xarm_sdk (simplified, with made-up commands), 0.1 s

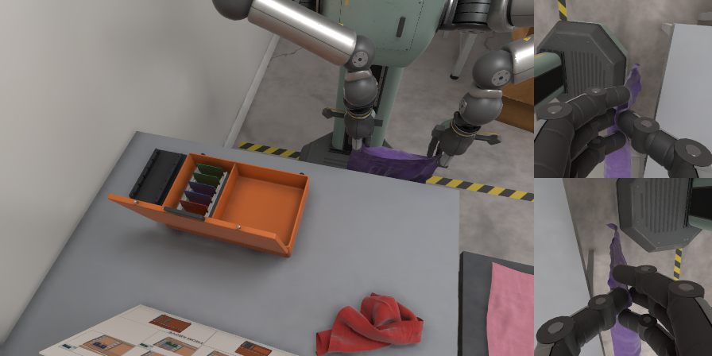R 366 17 84, -16 9 -98, -99 0 16, 0, tips 0 -4 143, 23 1 144, 0 12 148, -23 1 144. L 367 229 85, -17 -7 -98, 98 0 -17, 0, tips 0 4 142, 23 -4 144, 0 -11 147, -23 -3 144. Base. Camera 1040 26 896, -51 -23 -83, -29 95 -9
right.set_servo_cartesian([365.6, 16.7, 84.5, 170.5, 4.8, -90.7])
right.set_gripper_position(0)
right.move_thumb(0.0, -4.2, 143.1)
right.move_index(23.0, 0.7, 144.2)
right.move_middle(0.0, 12.3, 147.7)
right.move_ring(-23.0, 1.2, 144.1)
left.set_servo_cartesian([366.8, 228.6, 84.8, -169.9, 3.7, 90.7])
left.set_gripper_position(0)
left.move_thumb(0.0, 4.4, 141.8)
left.move_index(23.0, -3.7, 144.1)
left.move_middle(0.0, -11.0, 146.9)
left.move_ring(-23.0, -3.0, 144.1)
base.move(0.0, 0.0, 0.0)

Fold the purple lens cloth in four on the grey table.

right.set_servo_cartesian([365.6, 16.4, 83.1, 170.0, 4.5, -90.8])
right.move_thumb(0.0, 3.3, 139.6)
right.move_index(23.0, 1.4, 144.2)
right.move_middle(0.0, 1.2, 143.4)
right.move_ring(-23.0, 1.7, 143.3)
left.set_servo_cartesian([366.9, 228.8, 82.9, -169.8, 3.6, 90.8])
left.move_thumb(0.0, -0.4, 139.5)
left.move_index(23.0, -3.6, 144.1)
left.move_middle(0.0, -2.3, 143.7)
left.move_ring(-23.0, -3.8, 144.1)
